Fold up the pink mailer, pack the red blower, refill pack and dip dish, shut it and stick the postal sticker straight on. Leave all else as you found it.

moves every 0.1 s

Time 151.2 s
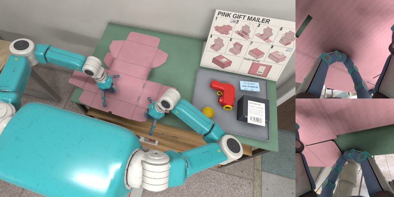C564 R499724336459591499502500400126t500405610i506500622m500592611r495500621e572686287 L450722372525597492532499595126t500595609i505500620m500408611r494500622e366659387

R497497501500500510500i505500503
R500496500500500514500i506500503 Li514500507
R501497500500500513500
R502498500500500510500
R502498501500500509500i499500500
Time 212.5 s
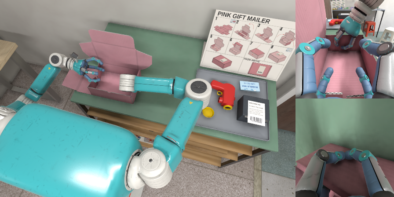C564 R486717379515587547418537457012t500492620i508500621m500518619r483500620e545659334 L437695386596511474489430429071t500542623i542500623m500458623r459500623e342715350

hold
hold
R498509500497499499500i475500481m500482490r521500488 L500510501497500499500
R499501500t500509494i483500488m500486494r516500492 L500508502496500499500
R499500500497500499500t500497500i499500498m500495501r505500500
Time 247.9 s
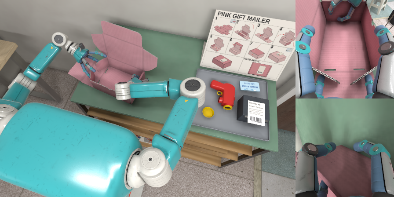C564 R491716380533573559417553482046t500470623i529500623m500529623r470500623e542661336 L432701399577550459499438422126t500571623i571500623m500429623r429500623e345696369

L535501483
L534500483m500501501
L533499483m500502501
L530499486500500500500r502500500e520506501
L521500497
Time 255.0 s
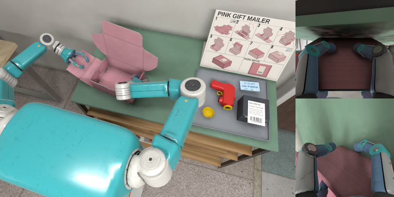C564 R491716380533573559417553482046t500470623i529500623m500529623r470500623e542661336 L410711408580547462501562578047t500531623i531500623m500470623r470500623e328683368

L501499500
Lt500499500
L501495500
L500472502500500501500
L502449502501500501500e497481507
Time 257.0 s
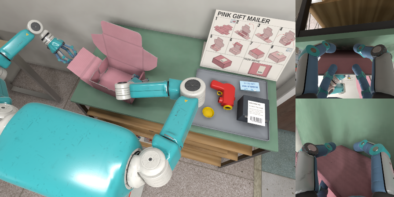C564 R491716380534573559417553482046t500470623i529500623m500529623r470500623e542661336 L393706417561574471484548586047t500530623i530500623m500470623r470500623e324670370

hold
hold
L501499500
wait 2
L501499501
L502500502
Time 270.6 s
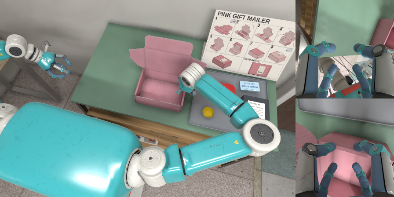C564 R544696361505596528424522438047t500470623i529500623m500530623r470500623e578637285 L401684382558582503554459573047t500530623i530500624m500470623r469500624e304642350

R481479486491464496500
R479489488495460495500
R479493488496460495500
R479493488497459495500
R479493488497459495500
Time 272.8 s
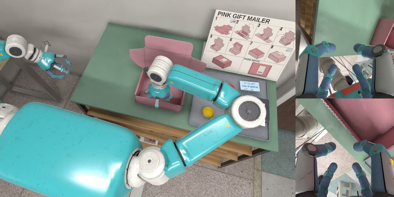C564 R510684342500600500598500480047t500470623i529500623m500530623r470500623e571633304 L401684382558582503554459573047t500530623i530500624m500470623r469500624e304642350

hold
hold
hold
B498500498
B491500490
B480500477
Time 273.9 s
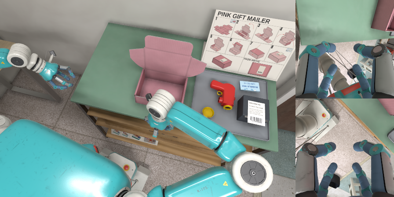C564 R509684306500600500593500464047t500470623i529500623m500530623r470500623e562633257 L408684363557582493566459563047t500530623i530500624m500470623r469500624e307642348

B436498412
L500499500500501500500 B436498404
R501499500 B438499401
B443498404
B451496413
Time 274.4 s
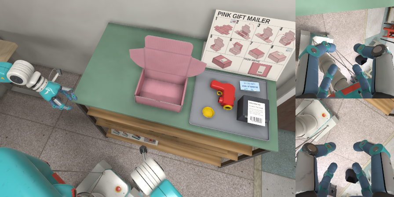C564 R500683260500600500583500445047t500470623i529500623m500530623r470500623e539633197 L413684338554582481578459547047t500530623i530500624m500470623r469500624e312642345

R501500502 B460496421
B470496431
B480495444
L500500501 B493495459
R501500501 B505494468
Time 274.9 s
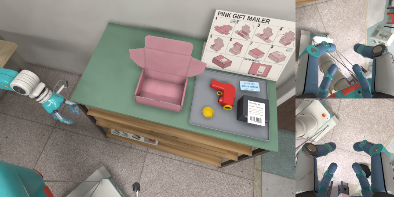C564 R492683231500600500572500431047t500470623i529500623m500530623r470500623e523633166 L420684322550582472585459532047t500530623i530500624m500470623r469500624e322642348

R502500502 L501500501 B517494474
L500499501500499500500 B529494473
B540494474
B549494468
B557494458
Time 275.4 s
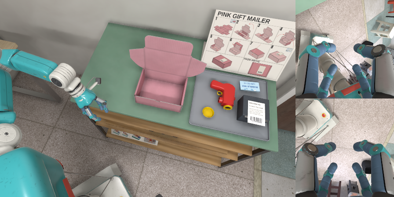C564 R507683224500600500559500419047t500470623i529500623m500530623r470500623e526633154 L452684326545582464589459518047t500530623i530500624m500470623r469500624e359642368

B562493451
B565493446
B567491446
B565490448
B561489452
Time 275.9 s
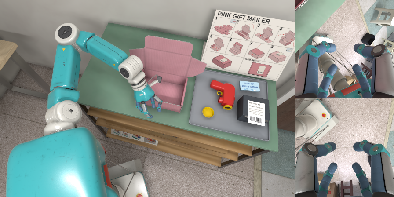C564 R534684213500600500536500407047t500470623i529500623m500530623r470500623e533633142 L508684327533582453591459494047t500530623i530500624m500470623r469500624e429642391

B556488460
B547487471
B538486482
L497498500 B527485493
R498498501 L497498501 B515484506
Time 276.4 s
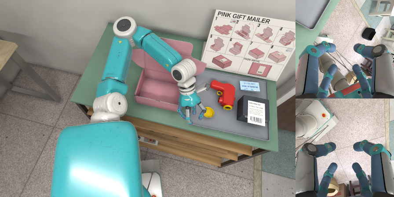C564 R551684203500600500518500402047t500470623i529500623m500530623r470500623e537633132 L546684319524582448588459477047t500530623i530500624m500470623r469500624e479642397

hold
L496498500
hold
hold
L500499500
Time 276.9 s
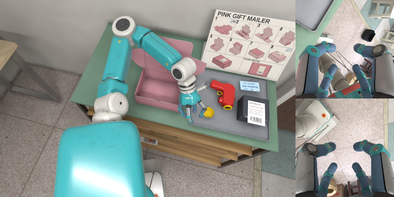C564 R554684206500600500521500402047t500470623i529500623m500530623r470500623e542633135 L545684321526582449589459480047t500530623i530500624m500470623r469500624e477642397

hold
hold
hold
hold
hold
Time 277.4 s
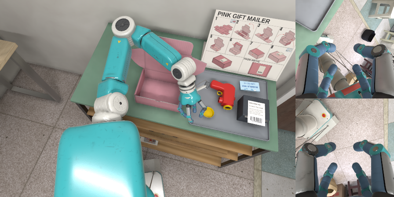C564 R554684206500600500521500402047t500470623i529500623m500530623r470500623e543633135 L545684322526582449589459480047t500530623i530500624m500470623r469500624e476642397

B500500501
B501500506
B500500513
B500500523
B501501532
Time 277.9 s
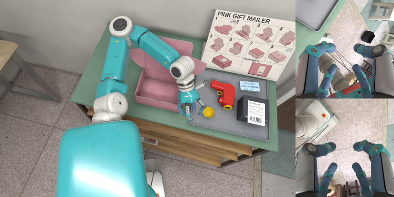C564 R556684209500600500525500403047t500470623i529500623m500530623r470500623e548633138 L543684324528582450590459483047t500530623i530500624m500470623r469500624e472642397

R500499501 L499499501 B503502539
B505503547
B507504554
B508506559
R500499501 B509508562
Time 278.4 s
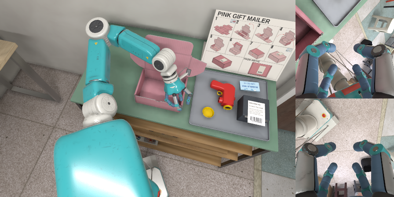C564 R564684223500600500540500408047t500470623i529500623m500530623r470500623e570633154 L533684335536582455591459497047t500530623i530500624m500470623r469500624e448641395

B510509565
L499499500 B510511565
L499499500 B510514563
B511516564
B512519564
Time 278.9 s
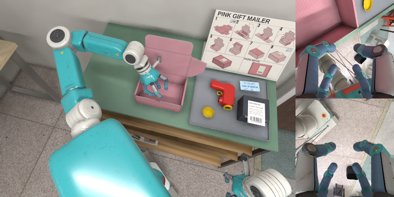C564 R574684256500600500567500426047t500470623i529500623m500530623r470500623e600633190 L509684352548582468587459527047t500530623i530500624m500470623r469500624e412641383

B513521563
B513523563
B511525561
B511528560
B510530556
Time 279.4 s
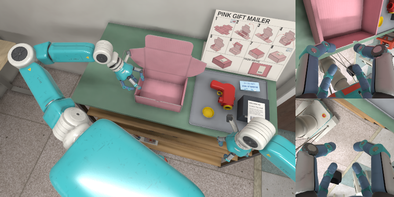C564 R575684290500600500586500450047t500470623i529500623m500530623r470500623e620633234 L484684362555582484575459552047t500530623i530500624m500470623r469500624e382641362

B509532554
B509534550
B508537544
L500499501 B506539539
B505541533
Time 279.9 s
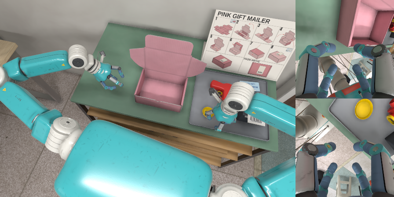C564 R569684318500600500596500473047t500470623i529500623m500530623r470500623e627633275 L462684364558582499560459569047t500530623i530500624m500470623r469500624e364641339

B504543526
B503544519
B501546512
B500547504
R500498498 B499548502
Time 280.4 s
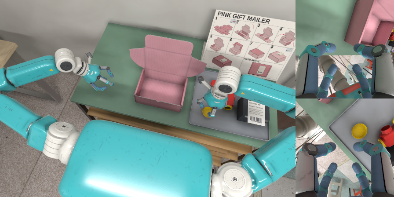C564 R564684331500600500599500484047t500470623i529500623m500530623r470500623e626633295 L452684365557582505551459576047t500530623i530500624m500470623r469500624e357641327

B498548500
hold
hold
hold
L500499500
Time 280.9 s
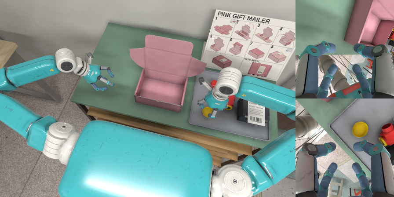C564 R564684329500600500599500484047t500470623i529500623m500530623r470500623e626633294 L453684364557582505552459575047t500530623i530500624m500470623r469500624e358641327

hold
hold
hold
hold
R503500502t500499500i502500500m500501500r499500500 B500500500
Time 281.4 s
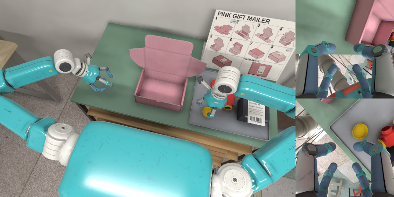C564 R563684331500600500599500485047t500470623i529500623m500530623r470500623e626633295 L452684364557582506551459576047t500530623i530500624m500470623r469500624e357641326

R518507515500501500500t500491500i510500500m500509500r490500500
R533515529500503500500t500482500i518500500m500518500r482500500
R542519536500504500500t500476500i524500500m500525500r476500500
R543520538501504500500t500478500i524500500m500524500r477500500
R543520537501504500500
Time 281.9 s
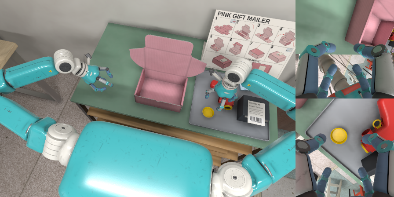C564 R581692346500600499598500480093t500446623i552500624m500553624r448500624e629639293 L452684364557582506551459576047t500530623i530500624m500470623r469500624e357641326

R542519536501503500500t500493500m500508499
R542519537500503500500
R539518535500503500500
R524511521
R508502506
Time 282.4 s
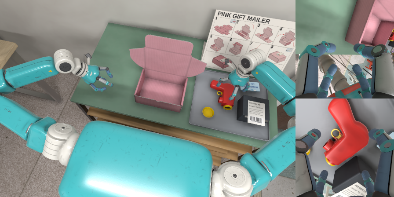C564 R601702363499600499597500475108t500439623i561500623m500561623r440500623e627646297 L452684364557582506551459576047t500530623i530500624m500470623r469500624e357641326

hold
hold
hold
hold
R499498499
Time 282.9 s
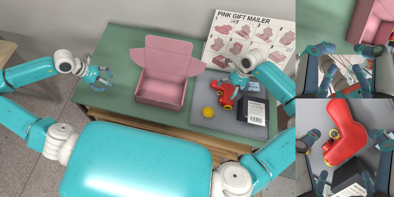C564 R601702363500600500597500475108t500439623i561500623m500561623r440500623e627646297 L452684364557582506551459576047t500530623i530500624m500470623r469500624e357641326

hold
R499498499
hold
hold
R499499500i504500501m500497500r496500501
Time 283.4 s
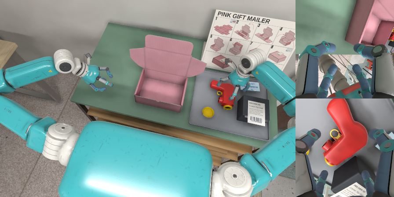C564 R601702363500600500597500475108t500439623i561500623m500561623r440500623e627646297 L452684364557582506551459576047t500530623i530500624m500470623r469500624e357641326

Ri512500498r488500498
Ri520500493r480500493
Ri520500491r480500492
Ri519500490r481500490
Ri514500492r486500492
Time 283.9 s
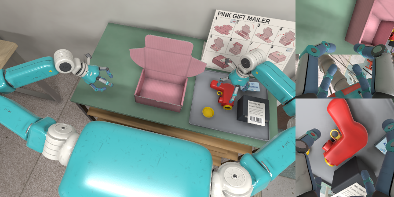C564 R601702363500600500597500475106t500439623i583500616m500558623r417500617e627646297 L452684364557582506551459576047t500530623i530500624m500470623r469500624e357641326

Ri511500493r489500493
Ri508500494r492500495
Ri506500496r494500496
Rr494500496
hold
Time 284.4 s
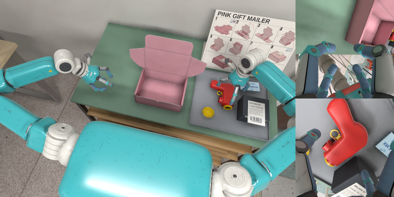C564 R601702363500600500597500475105t500439623i597500608m500558623r404500608e627646297 L452684364557582506551459576047t500530623i530500624m500470623r469500624e357641326

hold
R498520497e501505499
R496540496
R497541497
R499528499
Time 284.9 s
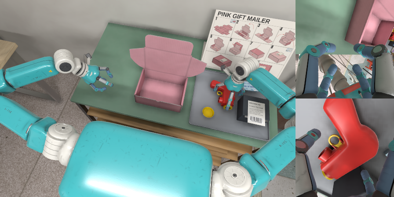C564 R600715362500600499597500475105t500439623i597500608m500558623r402500606e627651297 L452684364557582506551459576047t500530623i530500624m500470623r469500624e357641326

R499514499
R500504499
R500499499
hold
Rt500509500i496500504m500492500r502500502
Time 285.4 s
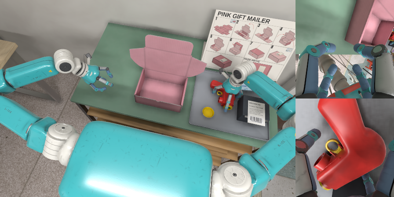C564 R600719362500600500597500475105t500439623i597500608m500558623r402500606e627653297 L452684364557582506551459576047t500530623i530500624m500470623r469500624e357641326

Rt500519500i484500512m500485500r512500510
Ri483500512r518500513
Ri488500508r517500512
Rt500512498i492500505m500488500r513500508
Rt500518496i493500503m500486499r511500505
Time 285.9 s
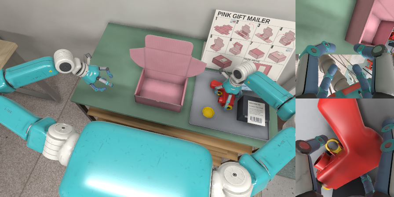C564 R600719362500600500597500475082t500454624i581500619m500549623r417500619e627653297 L452684364557582506551459576047t500530623i530500624m500470623r469500624e357641326

Rt500522494r513500506
Rt500525492r515500506
Rt500522493i496500501r517500506
Rt500516497i495500501r517500506
hold
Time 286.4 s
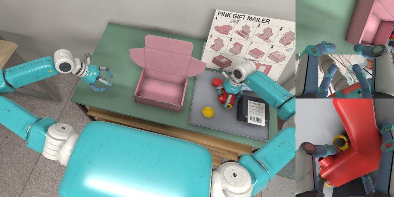C564 R600719362500600499597500475059t500477617i577500621m500550623r431500624e627652297 L452684363557582506551459576047t500530623i530500624m500470623r469500624e357641326

Rt500479506r493500497
Rt500479506r488500495
R500498499t500473504i493500503m500487500r485500493
R500485499t500477499i491499503m501495500r488500493
R499467499t500494499i492499503m501501500r500500499
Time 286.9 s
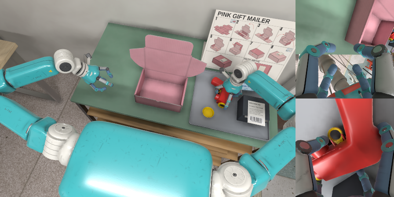C564 R600716362500600499597500475074t500451623i572500622m500538623r417500618e627651297 L452684364557582506551459576047t500530623i530500624m500470623r469500624e357642326

R499450498t500505500i498500500m500496499r507500503
R495442496500498500500t500511501m500496499r509500505
R488456492500495500500
R491480494t500504500
R497496498
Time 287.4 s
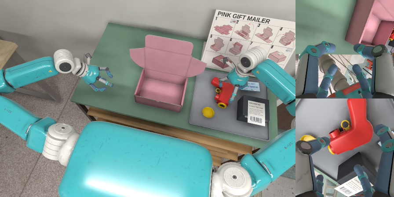C564 R597695360500600500598500479065t500457623i570500622m500535622r424500622e627642295 L452684364557582506551459576047t500530623i530500624m500470623r469500624e357641326

hold
hold
Rt500493500i501500501m500505501r497500498
Rt500480500i511500496m500520501r485500491
Rt500481500i519500490r482500489
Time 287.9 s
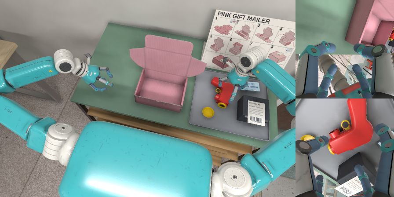C564 R597695360500600500598500479076t500451624i573500622m500540623r421500620e627642296 L452684364557582506551459576047t500530623i530500624m500470623r469500624e357641326

Rt500485500i519500489m500517500r482500488
Ri516500489m500512499r488500490
Ri511500493m500508500
Ri507500495
hold
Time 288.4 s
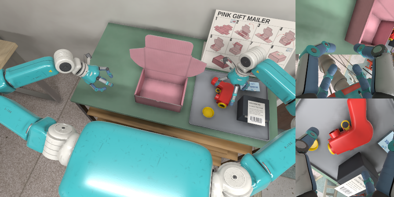C564 R597695360500600500598500479111t500436624i596500609m500560623r403500607e627642296 L452684364557582506551459576047t500530623i530500624m500470623r469500624e357641326

hold
Ri503500497
Ri505500495
hold
R500501500500502500500
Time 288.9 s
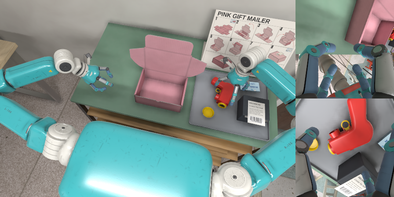C564 R596695360500600500598500479112t500436624i597500608m500561623r403500607e627642296 L452684364557582506551459576047t500530623i530500624m500470623r469500624e357641326

R501513505500513500500
R503527510500523500500
R503537510500521500500
R501542506500514500500
R500540502
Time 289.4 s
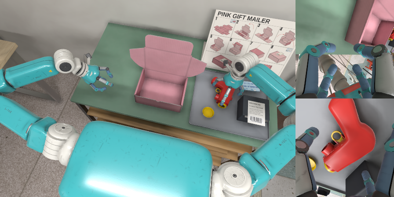C564 R598708364500600499588500453112t500436624i597500608m500561623r403500607e626650299 L452684364557582506551459576047t500530623i530500624m500470623r469500624e357641326

R500532500
R500517500501500500500
R500505500
R500499499
hold
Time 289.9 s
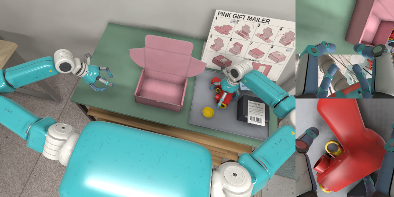C564 R598720365500600500587500450112t500436624i597500608m500561623r403500607e626654300 L452684364557582506551459576047t500530623i530500624m500470623r469500624e357641326

hold
hold
Rt500517501i498500502m500483501r511500509
Rt500523501i489500509m500480501r516500511
Rt500521500i488500509m500482500r518500512
Rt500515498i489500508m500487499r519500510
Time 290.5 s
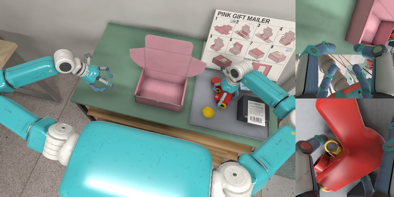C564 R598720364500600500587500451081t500453625i592500612m500547624r414500615e626654299 L452684364557582506551459576047t500530623i530500624m500470623r469500624e357641326

Rt500516497i491500505m500484498r517500508
Rt500520496i491500505m500482498r520500508
Rt500523493i492500504r521500507
Rt500521491i490500505r521500506
Rt500515493i488500506
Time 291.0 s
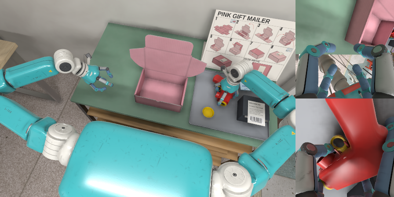C564 R598720364500600500587500451055t500475620i585500617m500543624r432500624e626654300 L452684364557582506551459576047t500530623i530500624m500470623r469500624e357641326

Rt500502498i486500507m500487498r515500504
hold
hold
R500497500
R500494500
R500493499
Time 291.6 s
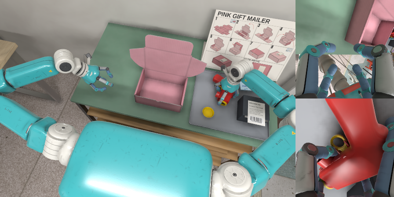C564 R598719365500600500587500451052t500478618i585500617m500543624r432500624e626654300 L452684364557582506551459576047t500530623i530500624m500470623r469500624e357641326

R500491499
R500486499
R499480500
R499478499
R500480499
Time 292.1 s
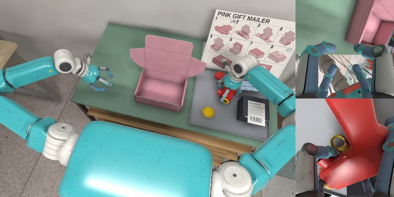C564 R598711364500600500587500450052t500478618i585500617m500543624r432500624e626650299 L452684364557582506551459576047t500530623i530500624m500470623r469500624e357641326

R500487499
hold
hold
hold
hold
R500478499
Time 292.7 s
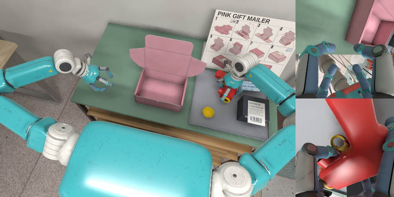C564 R598708364500600500587500450052t500478618i585500617m500543624r432500624e626649299 L452684364557582506551459576047t500530623i530500624m500470623r469500624e357641326

R498459497500499500500
R492456487500494499500
R486465476500488499500
R480478466500483500500
R474490460500479500500e508490482
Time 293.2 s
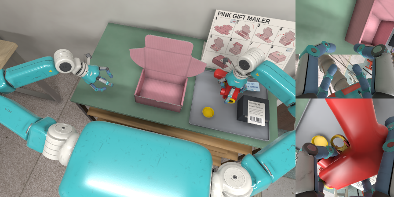C564 R592691356500600500594500465052t500478618i585500617m500543624r432500624e628640294 L452684364557582506551459576047t500530623i530500624m500470623r469500624e357641326

R468497461500476500500
R463499467499474500500
R457499481499472500500
R452498495500471500500
R451498507500472500500
